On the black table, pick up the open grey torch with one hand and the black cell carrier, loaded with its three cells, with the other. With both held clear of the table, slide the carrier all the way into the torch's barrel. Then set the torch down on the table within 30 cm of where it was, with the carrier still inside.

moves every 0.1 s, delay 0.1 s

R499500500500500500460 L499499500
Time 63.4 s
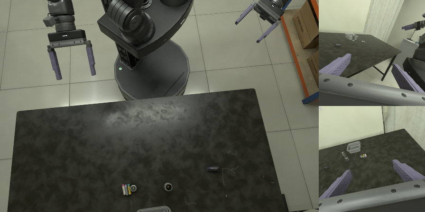C572 R425681334512555417401503487110e484614430 L591704397430521432429492570110e595669513

R501503493501499501460
R503509483502497502460
R506515471503495503500
R509519462503494504460
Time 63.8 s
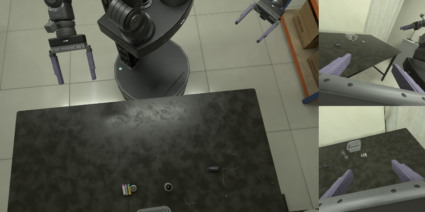C572 R427685326515558420402500482095e478612427 L591704397430521432429492570110e595669513

R512521457503493505465
R515522457503492505500
R518523457502492504500
R519523458501492504500
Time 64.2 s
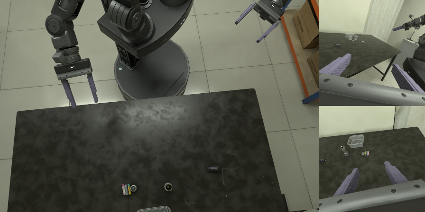C572 R434695307520563425405495470060e463608416 L591704397430521432429492570110e595669513

R521523459501492503500
R523523460500492502500
R525523461500492502500
R527523463500492502500
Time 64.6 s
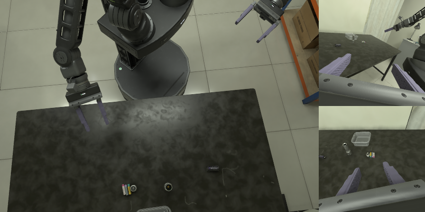C572 R444705289527565429410492458060e451608399 L591704397430521432429492570110e595669513

R529522464499492501500
R530522465499493500500
R531523467499493499500
R532523468499493499500
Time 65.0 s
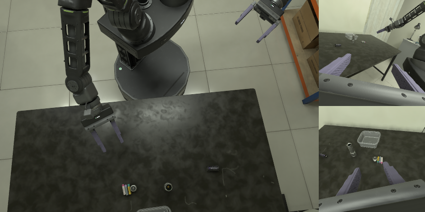C572 R458716274535565433415492448060e445613380 L591704397430521432429492570110e595669513

R534523469499493499500
R536523470500493499500
R537523472500494498500e497523464
R538522474499494497500
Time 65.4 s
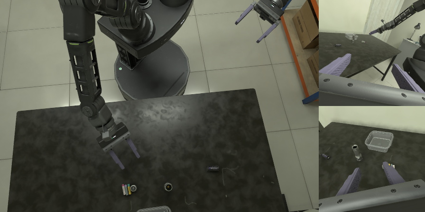C572 R475727261544565437421494439060e444622363 L591704397430521432429492570110e595669513

R537522475499495497500
R539522477500495497500
R539522478500495497500
R539521480500495497500
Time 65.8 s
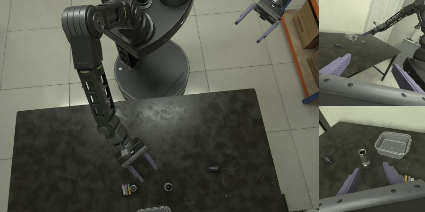C572 R492737250552563441426497432060e446634348 L591704397430521432429492570110e595669513

R532517485501496497500
R521512490500498498500
R510506494
R504501498
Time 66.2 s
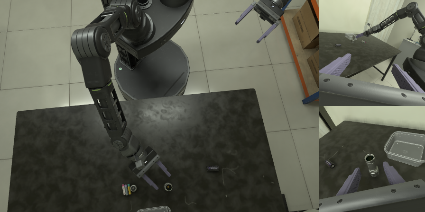C572 R502743245556561444429500429060e449642341 L591704397430521432429492570110e595669513

R500498500500500500500
hold
hold
hold
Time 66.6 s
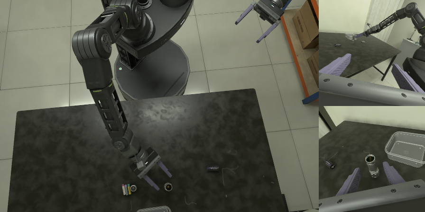C572 R503743245556562444429500429060e449642341 L591704397430521432429492570110e595669513

hold
hold
R499498501
hold
R499499501
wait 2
R506507494
R513515486
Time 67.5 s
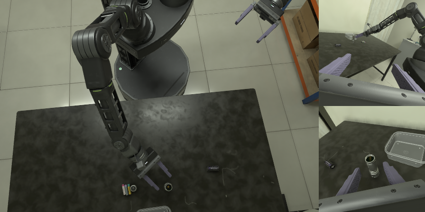C572 R503743244556562444429500429060e449643340 L591704397430521432429492570110e595669513

R516519483
R515517484
R513513488
R508508492
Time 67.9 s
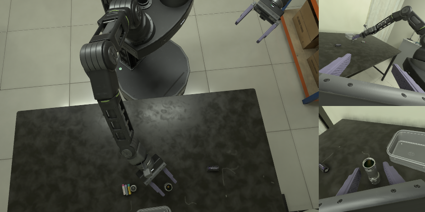C572 R510752237556562445429500429060e454653334 L591704397430521432429492570110e595669513

R504503496
hold
hold
R500499501500500500460
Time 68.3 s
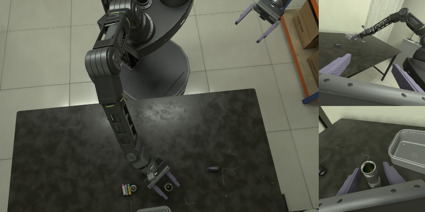C572 R511753236556562444429500429060e455655334 L591704397430521432429492570110e595669513

R500499501500500500460
R500499501500500500460
R499499501500500499460
R499499501500500499460
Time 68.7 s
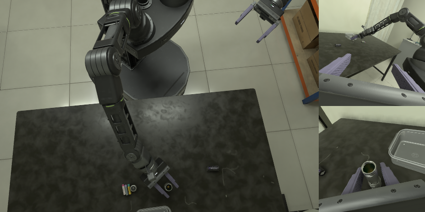C572 R512753236556561444429500429036e455655334 L591704397430521432429492570110e595669513

R499499501500500500464
hold
hold
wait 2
R500487501
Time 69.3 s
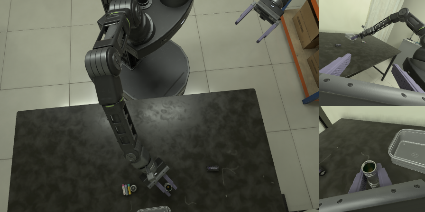C572 R511753236556562444429500429027e455655334 L591704397430521432429492570110e595669513

R501476503
R506473515
R512477528
R518487539
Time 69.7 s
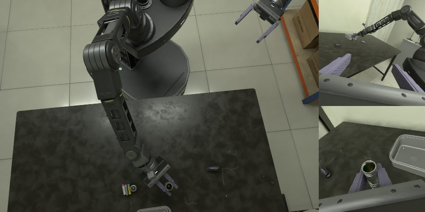C572 R513744240556561444429500429027e453645339 L591704397430521432430492570110e595669513

R521497546
R522502548500500500500
R523502548
R521501547
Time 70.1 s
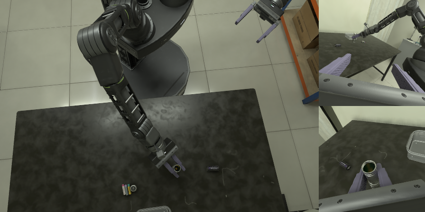C572 R522743260556561444429500430027e457635345 L591704397430521432430492570110e595669513

R520501546
R521502546500501500500
R520502544
R516502537
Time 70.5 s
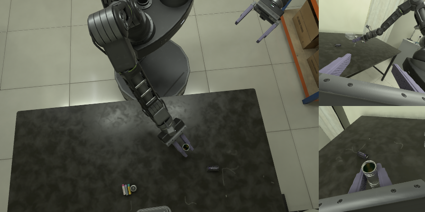C572 R532744280555561443429500430027e465629351 L591704397430521432430492570110e595669513

R513502530e516494506
R512503527e529493511
R508510520e534499507
R504519511e529509497
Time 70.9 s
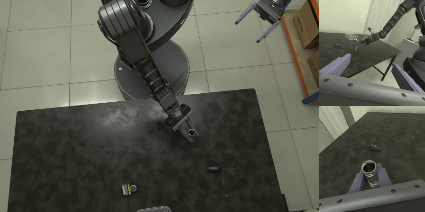C572 R538746293556561444429500430027e476627354 L591704397430521432429492570110e595669513

R501520504500501500500
R500513501
R499506500
hold
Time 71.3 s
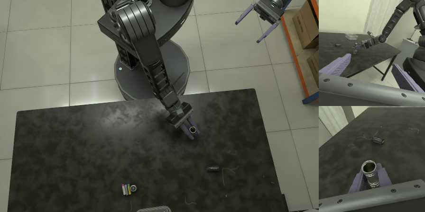C572 R538753295555561443428500431027e482631351 L591704397430521432429492570110e595669513

hold
R499500501500500500533
hold
hold
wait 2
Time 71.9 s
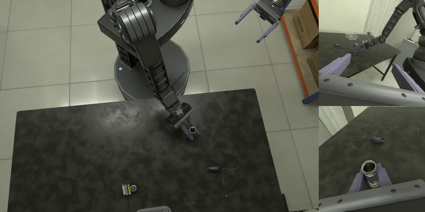C572 R538754295555561443428500431034e482631351 L591704397430521432429492570110e595669513

R500499500
hold
hold
L499500500500500500460
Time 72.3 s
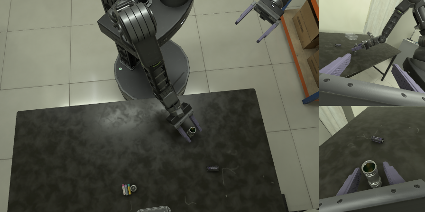C572 R538754295555561443428500431060e482631351 L591704397430521432429492570110e595669513

R499490500 L496503493502499500460
R499478500500500500495 L491508483505498500460
R503470495500497500500 L486513471508498500500
R509468488500493500500 L482518462510497500460
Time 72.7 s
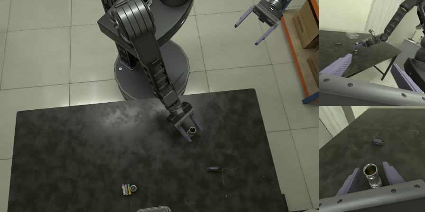C572 R538747295555561443428500430060e477626355 L589706392431524432429487569096e597668508

R515480480500488500500 L480520458511495499500e508495470
R519498474500483500500 L479521457512495498500e506493468
R517508473501482500500 L478522457511495498500e505493464
R512509474501483499500 L477522458511494497500e503492462
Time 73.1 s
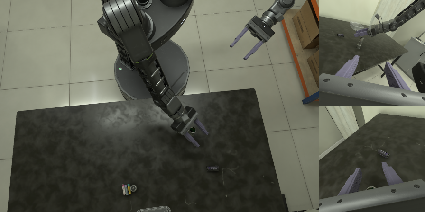C572 R546742285565562456444499417055e471630350 L580716373434536434425477562061e600666493

R508508475500483499500e498527476 L476522460510494496500e500489462
R504510475500483500500 L475522460509494495500e497488459
R500510476500483500500 L475521460508493494500e495490457
R496510478500483500500 L475520460507493494500e491488456
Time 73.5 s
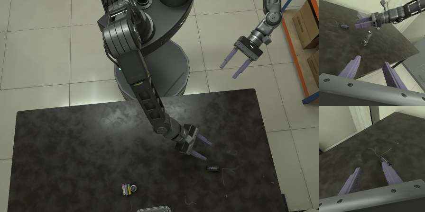C572 R549746273574562474467500406055e473642340 L570726354442549435419472552060e599662475

R490510478500483500500 L474519460506493493500e487487453
R485510477500482500500 L474519460504493492500
R485508481500484500500 L473518460502493492500
R488506487500489500500 L473516460501493491500
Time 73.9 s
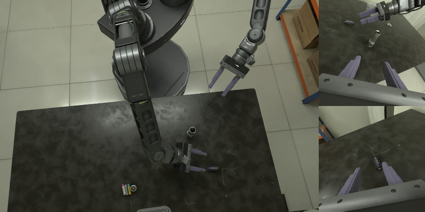C572 R545751263578563495493500400055e476660332 L558735336453559434412477542060e593657454

R494501493499494500500 L472513460499493491500
R498499498 L471511460497494491500
L471510462496494491500
L471507463494495492500
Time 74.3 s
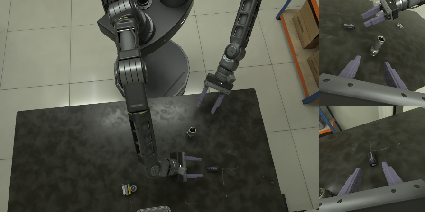C572 R542752260578563501501500400055e476665331 L546741318467563430407489534060e579654435

L476504470494496493500
L484502481495497495500
L492500491
L498499498
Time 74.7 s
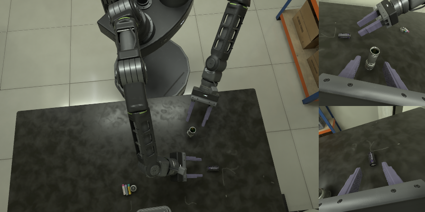C572 R542752260578563501501500400055e476665331 L536744306476560424405499530060e570655426

hold
L500499501
R500499501
R507504501 L497504494
R516512500500499500500 L494512485
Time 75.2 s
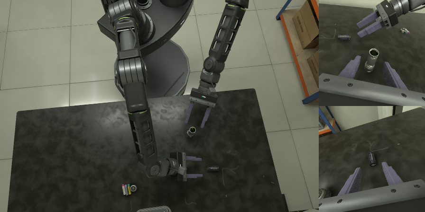C572 R543752260578563501501500400055e476666330 L536744305476560424405500530060e569656424

R521517500500498500500 L492517480
R522518500 L492517479
R519513501 L494513482
R514509501 L496510488
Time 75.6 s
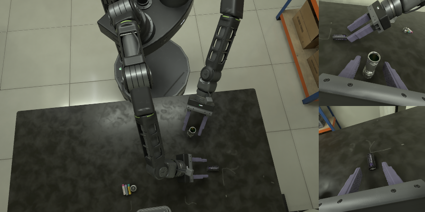C572 R552760259578563503503500400055e481676330 L533751296476560424405499530060e564665417

R508504501 L497505495
hold
L500499501
R500499502500500500460 L500499501500500500460
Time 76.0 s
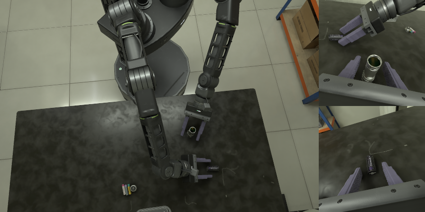C572 R555762259578563502503500400055e482678330 L532754293476560424405500530060e562667416

R500499502500500500460 L500499501500500500460
R500499502500500500460 L500498501500500500460
R500498501
R499498501500500500460
